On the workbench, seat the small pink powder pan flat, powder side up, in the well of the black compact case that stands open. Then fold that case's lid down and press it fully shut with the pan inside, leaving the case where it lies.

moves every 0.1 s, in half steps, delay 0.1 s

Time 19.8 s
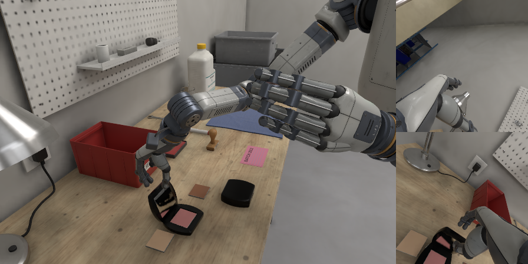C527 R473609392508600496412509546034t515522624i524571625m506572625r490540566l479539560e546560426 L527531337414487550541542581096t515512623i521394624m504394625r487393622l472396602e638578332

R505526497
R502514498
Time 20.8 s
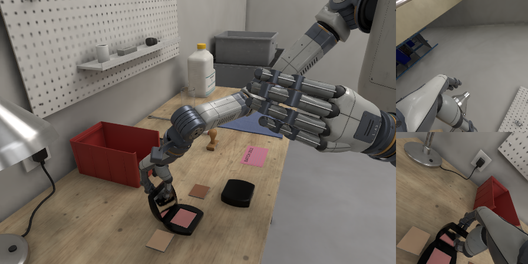C527 R475615391508600496411509546021t515527624i524563626m506565625r490540566l479539560e547561425 L527531337414487550541542581096t515512623i521394624m504394625r487393622l472396602e638578332

Rt500504500i500494500m500495500
Rt500506500i500495500m500494500
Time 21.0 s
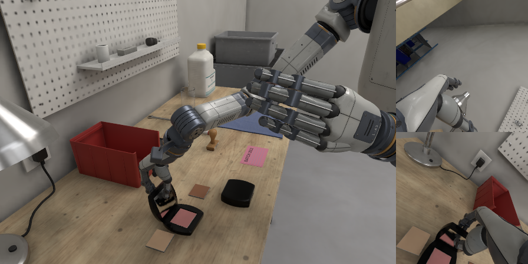C527 R474615391508600496411509546017t515529625i524559626m506563626r490540566l479539560e547561425 L527531337414487550541542581096t515512623i521394624m504394625r487393622l472396602e638578332

Rt500506500m500494500
Rt500502499m500499499
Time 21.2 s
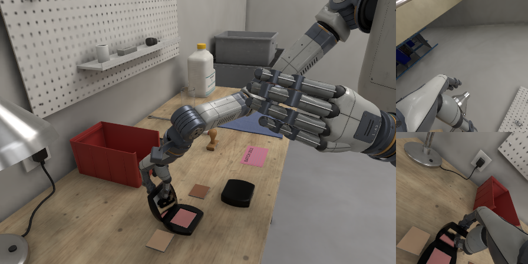C527 R474615391508600496411509546012t515531625i524558626m506559626r490540566l479539560e547561425 L527531337414487550541542581096t515512623i521394624m504394625r487393622l472396602e638578332

Rt500508497i499494498m500498498r500500499l500501499
Rt501515495i498491497m500495497r500500497l500500497
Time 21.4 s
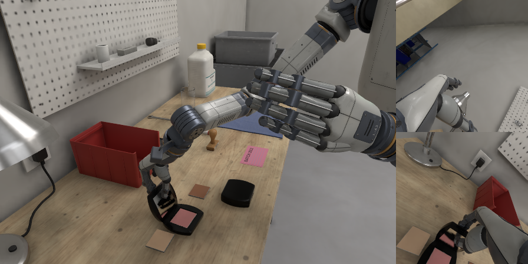C527 R474615391508600496411509546011t515532624i524557626m506559625r490540566l479539560e547561425 L527531337414487550541542581096t515512623i521394624m504394625r487393622l472396602e638578332

Rt502519493i498489495m500492496l501500497
Rr500500497l501500497
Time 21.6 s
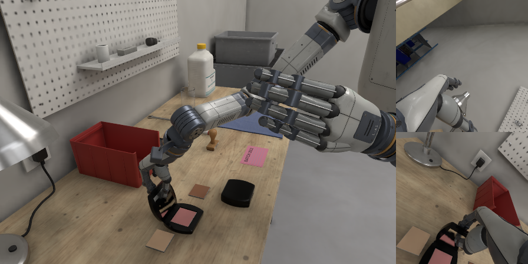C527 R474615391508600496411509546009t515533624i524556626m507558624r490540564l479539558e547561425 L527531337414487550541542581096t515512623i521394624m504394625r487393622l472396602e638578332

R502500498502500502500t502519494i498489496m499492497r500500497l501501497
R509498496506500510500
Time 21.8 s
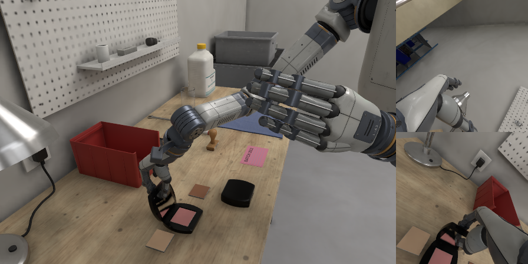C527 R475615391507600496411508546008t515533624i524556625m507558624r490540562l479539556e547561425 L527531337414487550541542581096t515512623i521394624m504394625r487393622l472396602e638578332

R516496491510500519500r500500497l500500498
R521496488513500525500t503519493r500500497l500500498
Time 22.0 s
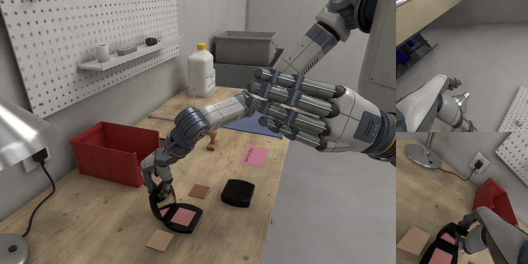C527 R476614391500600500411500546008t515533624i524556626m506558625r491540560l479540555e549563426 L527531337415487550541542581096t515512623i521394624m504394625r487393622l472396602e638578332

R523498489514500528500e521518509
R523500489516500528500r499501498l500501498
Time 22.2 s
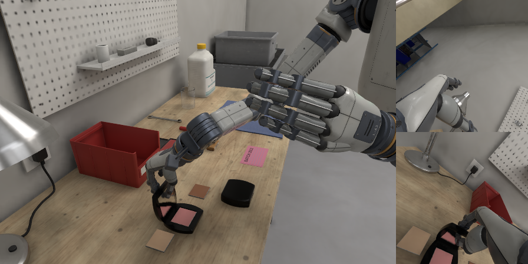C527 R478613389490599505412488546008t515534624i524556626m506558625r491540559l479540553e552565427 L527531337415487550541542581096t515512623i521394624m504394625r487393622l472396602e638578332

R521500488516500530500
R524504487516500530500
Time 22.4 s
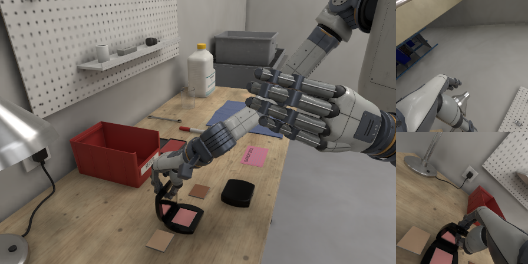C527 R480613389478597511414476545008t515534624i524556626m506558625r490541558l479540552e554567427 L527531337415487550541542581096t515512623i521394624m504394625r487393622l472396602e638578332

R524504487516498530500t503518494r500501499l500501499
R523508489516500528500
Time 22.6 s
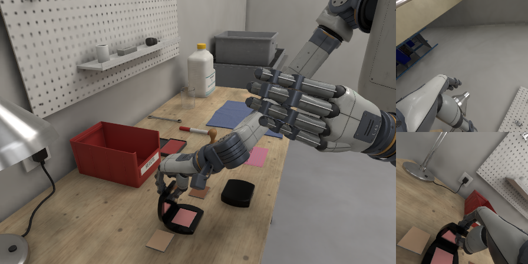C527 R482613387467593517417463543008t515534624i524556626m506558625r490541557l479541552e556569426 L527531337415487550541542581096t515512623i521394624m504394625r487393622l472396602e638578332

R521510490516500528500
R521512488516500530500r500501499
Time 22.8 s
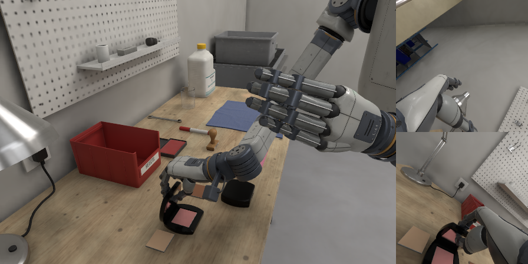C527 R484613387457588522422452540008t515534624i524556626m506558625r490541557l478541551e558570424 L527531337415487550541542581096t515512623i521394624m504394625r487393622l472396602e638578332

R521512490518500531500
R519514490518500531500
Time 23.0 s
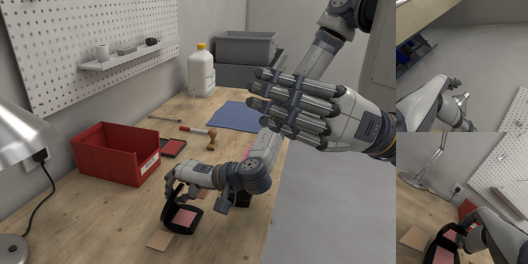C527 R486614385447580527429441537008t515533624i524556626m506557625r490542556l478541551e560571421 L527531337415487550541542581096t515512623i521394624m504394625r487393622l472396602e638578332

R516516491516500528500
R516516491516500528500
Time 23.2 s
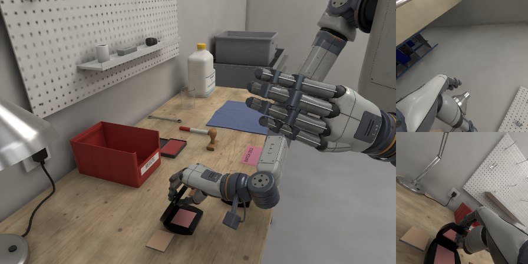C527 R487615384438572532436431533008t515533624i524556626m506557624r490542556l478541551e562571417 L527531337414487550541542581096t515512623i521394624m504394625r487393622l472396602e638578332

R516516493514500528500
R513514495510500521500
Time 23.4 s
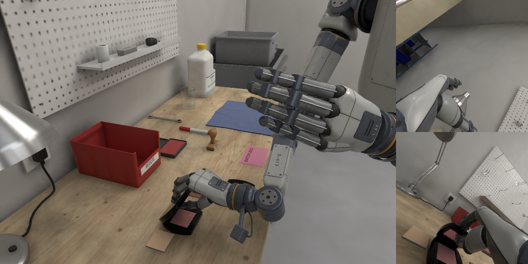C527 R489616384431563535444423529008t515533624i524556626m506557624r490542556l478541551e564570411 L527531337414487550541542581096t515512623i521394624m504394625r487393622l472396602e638578332

R512512494506500510500t502513496i498492497m500495498r500501500
R505508497503500503500t501505499i499497499m500499499
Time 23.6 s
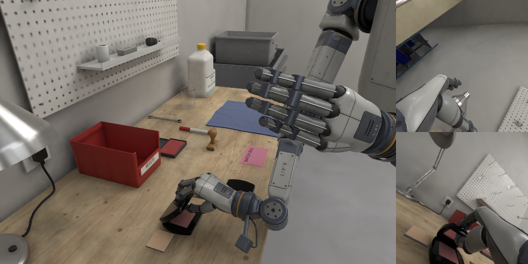C527 R490617383428559537447419527008t515533624i524555625m506557624r490542556l478541551e565568406 L527531337414487550541542581096t515512623i521394624m504394625r487393622l472396602e638578332

Rt500499500i500501500m500502500r500499500
Rt500497499i500504500m500504500r500499500
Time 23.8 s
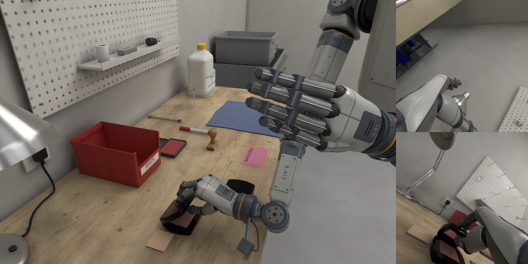C527 R491617383428559537448419527010t515532625i524556626m506557624r490543556l478541551e566568405 L527531337414487550541542581096t515512623i521394624m504394625r487393622l472396602e638578332

R500500500t500496500i500505500m500505501
Rt500491500i500514500m500509501r500500503l500499501
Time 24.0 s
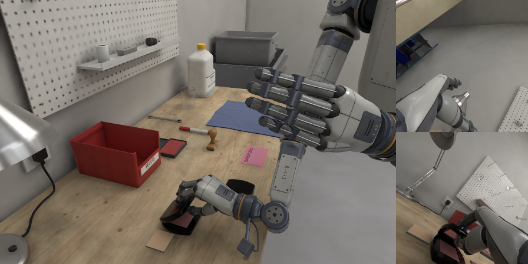C527 R491617383428559537448419527015t515530624i524559625m506560624r490542556l478541551e566568405 L527531337414487550541542581096t515512623i521394624m504394625r487393622l472396602e638578332

Rt500495500i500510500r500499504l500498505
Rm500505500r500499507l500499504
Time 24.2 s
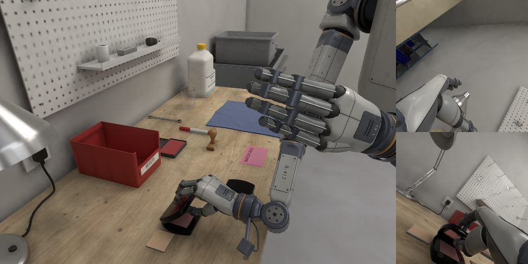C527 R491617383428559537447419527025t515526624i524566626m506565625r490542558l478541552e566568405 L527531337414487550541542581096t515512623i521394624m504394625r487393622l472396602e638578332

Rm500502500l500499503
Rr500500504l500500502
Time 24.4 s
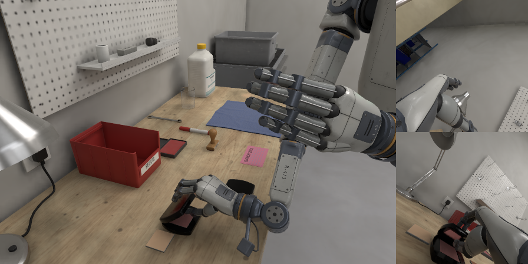C527 R491617383428559537447419527028t515525624i524569625m506568625r490541563l478540555e566568405 L527531337414487550541542581096t515512623i521394624m504394625r487393622l472396602e638578332

Ri500499500
Rr500500502l501500502
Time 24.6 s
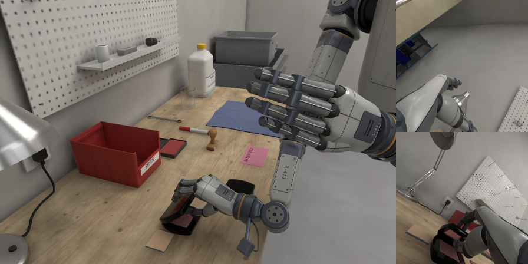C527 R491617383428559537447419527029t515525624i524569625m506568625r490541564l478540557e566568405 L527531337414487550541542581096t515512623i521394624m504394625r487393622l472396602e638578332

R500502500498500500500e493498503
R507506497494502490500t500501500l500500502e487504522
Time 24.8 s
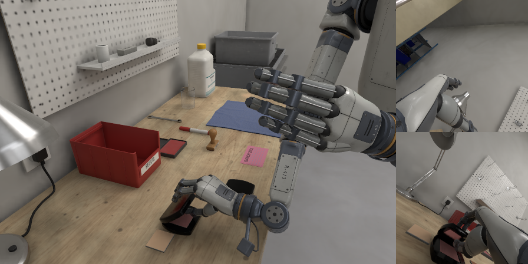C527 R491618383428559536447419527028t515525624i524568625m506568625r490541565l479539558e565568405 L527531337414487550541542581096t515512623i521394624m504394625r487393622l472396602e638578332

R514508493490502479500l500500502
R519512490488500473500
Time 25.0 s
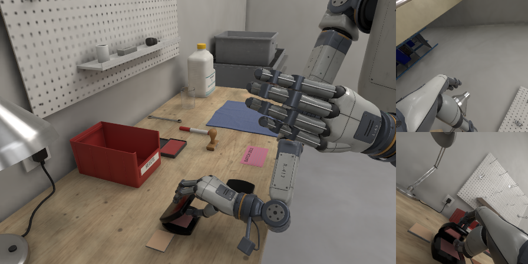C527 R492619382433566535442425530028t515525624i524568625m506568625r490541566l478540559e564569409 L527531337415487550541542581096t515512623i521394624m504394625r487393622l472396602e637578332

R521512490486500472500
R518512492486500472500e492504533
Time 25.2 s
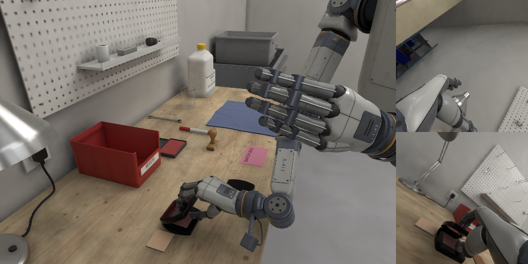C527 R495620381441574531434433534027t515526624i524568625m506568625r490541566l478539560e564571413 L527531337415487550541542581096t515512623i521394624m504394625r487393622l472396602e637578332

R516512493486500472500
R512510492484500472500
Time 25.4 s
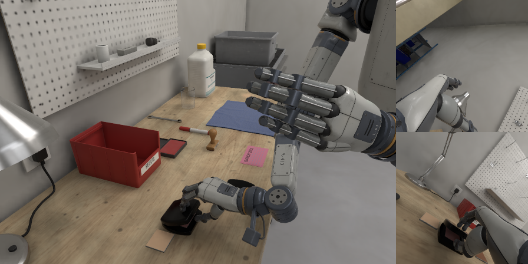C527 R497622380449581527428442537027t515526624i524568625m506568625r490541566l478539560e562571416 L527531337415487550541542581096t515512623i521394624m504394625r487393622l472396602e638578332

R510512494484500472500
R507510495487500475500
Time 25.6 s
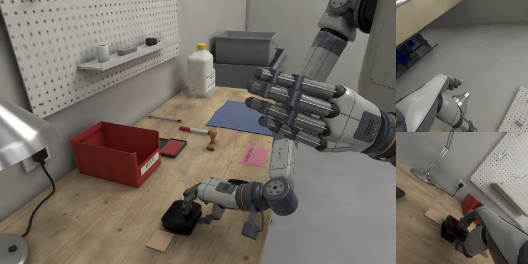C527 R498623379458588521422453541027t515526624i524568625m506568625r490541566l478539560e562571419 L527531337415487550541542581096t515512623i521394624m504394625r487393622l472396602e638578332

R505512497490500479500
R504512499494500488500
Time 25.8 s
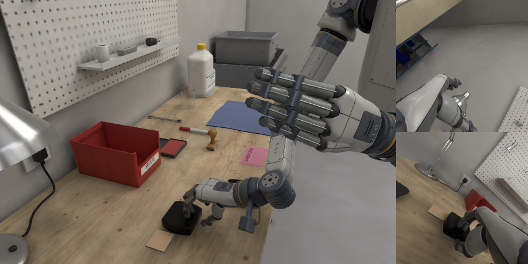C527 R499624379465592518419460542028t515526624i524568626m506568625r490541566l478539560e562571420 L527531337415487550541542581096t515512623i521394624m504394625r487393622l472396602e638578332

R504514499
Ri499499500
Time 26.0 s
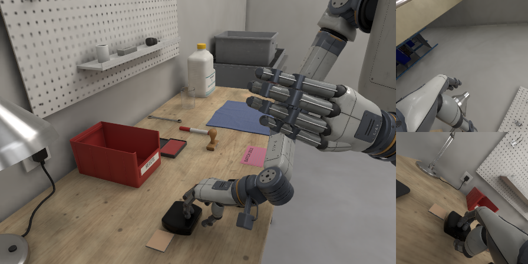C527 R499624378466592517418461543029t515526624i524569626m506570625r490541566l478539560e562571420 L527530337415487550541542581096t515512623i521394624m504394625r487393622l472396602e638578332

hold
hold
hold
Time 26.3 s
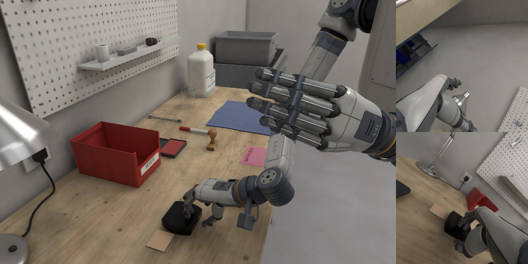C527 R499624378465592518418461543029t515526624i524569625m507570625r490541566l478539560e562571420 L527531337415487550541542581096t515512623i521394624m504394625r487393622l472396602e638578332

Ri500498499m501497501
Ri500497499
hold
Rm500496501
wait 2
R502494500t500491500i500510500m500506500
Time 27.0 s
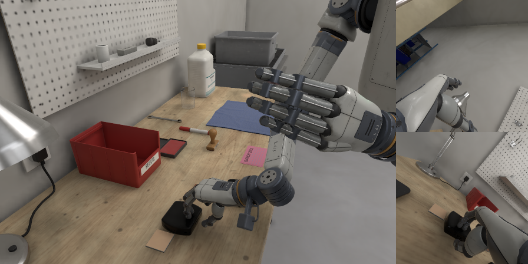C527 R499624378465592518418461543028t515526624i524567625m507569626r490541566l478539560e562571420 L527531337415487550541542581096t515512623i521394624m504394625r487393622l472396602e638578332

R506472501t500483500i500518500m500517500
R513446507500500502500m500518499
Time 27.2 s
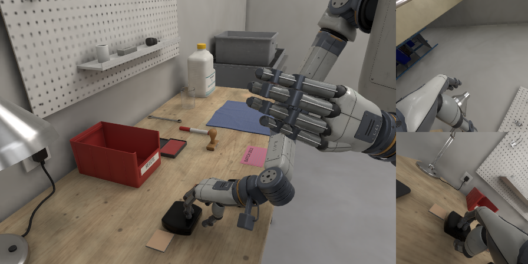C527 R499623378466593518418462542036t515521624i524572625m507572626r490541566l478539560e562571422 L527531337414487550541542581096t515512623i521394624m504394625r487393622l472396602e638578332

R530432513503500505500i500509500m500510499
R545434519504500509500
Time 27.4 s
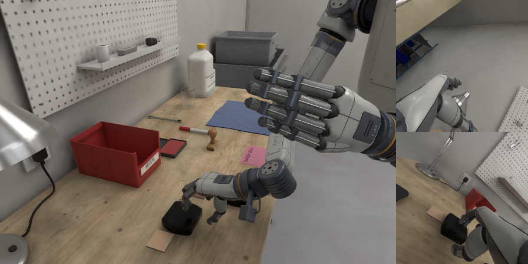C527 R501616379465592518418461542059t515510624i524584625m507586625r490541566l478539560e562572425 L527531337415487550541542581096t515512623i521394624m504394625r487393622l472396602e638578332

R552446522506500510500
R547458521506500510500
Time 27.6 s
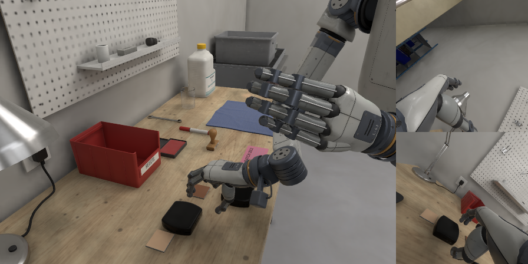C527 R507609382462591519420458542062t515509624i524585625m507586625r490541566l478539560e563573429 L527531337415487550541542581096t515512623i521394624m504394625r487393622l472396602e638578332

R534470514505500507500e521510515
R519484506e518508504
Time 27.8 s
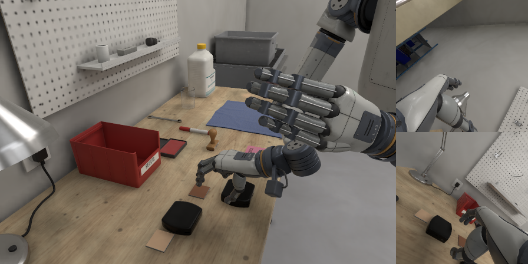C527 R511605384459589520421454541062t515508624i524585625m507586625r490541566l478539560e566574431 L527531337415487550541542581096t515512623i521394624m504394625r487393622l472396602e638578332

hold
hold
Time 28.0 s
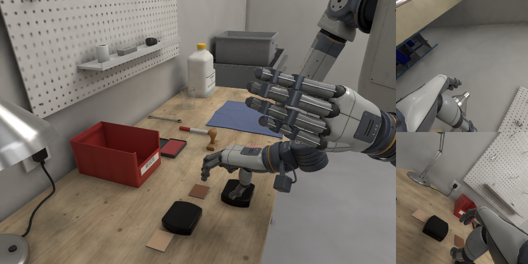C527 R513603384459589521421454541062t515508624i524585625m507586625r490541566l478539560e566574431 L527531337415487550541542581096t515512623i521394624m504394625r487393622l472396602e638578332

hold
R500500500
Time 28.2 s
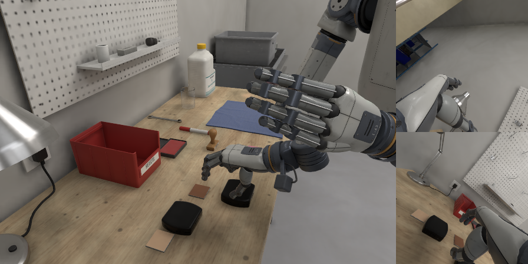C527 R513604384459589521421454541062t515508624i524585625m507586625r490541566l478539560e566574431 L527531337415487550541542581096t515512623i521394624m504394625r487393622l472396602e638578332

hold
hold
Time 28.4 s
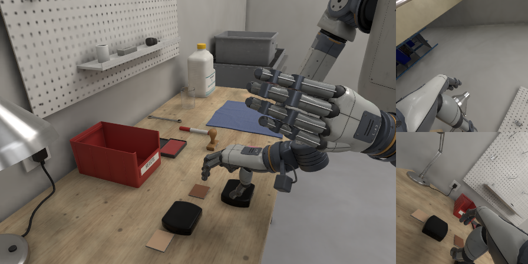C527 R513603384459589521421454541062t515508624i524585625m507586625r490541566l478539560e566574431 L527531337415487550541542581096t515512623i521394624m504394625r487393622l472396602e638578332

hold
hold
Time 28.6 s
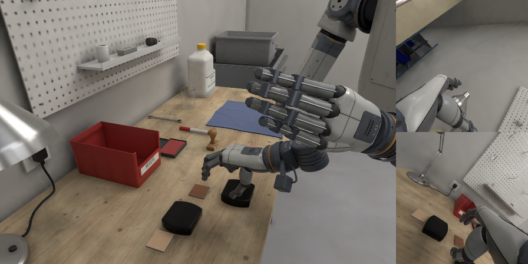C527 R513604384459589521421454541062t515508624i524585625m507586625r490541566l478539560e566574431 L527531337414487550541542581096t515512623i521394624m504394625r487393622l472396602e638578332

hold
hold
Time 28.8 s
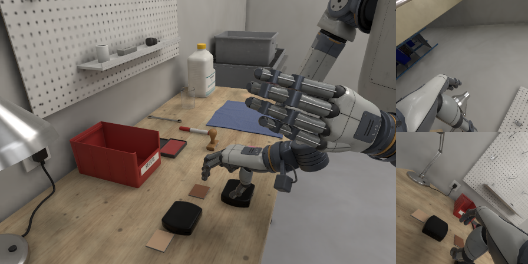C527 R513604384459589521421454541062t515508624i524585625m507586625r490541566l478539560e566574431 L527531337414487550541542581096t515512623i521394624m504394625r487393622l472396602e638578332

done
